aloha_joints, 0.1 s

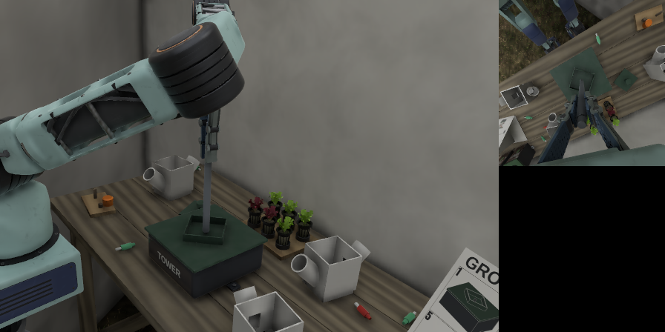R joints 66 63 106 113 -60 93 -110, 434 -24 292, 2 -1 -100, 32 95 0, 15. Torso joints 332. Base. Camera -161 -701 653, 67 63 -40, 70 -71 7
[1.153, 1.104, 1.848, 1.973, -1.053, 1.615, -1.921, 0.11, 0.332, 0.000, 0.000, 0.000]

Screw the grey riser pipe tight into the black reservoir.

[1.179, 1.016, 1.796, 1.973, -0.988, 1.530, -1.497, 0.00, 0.332, 0.000, 0.000, 0.000]
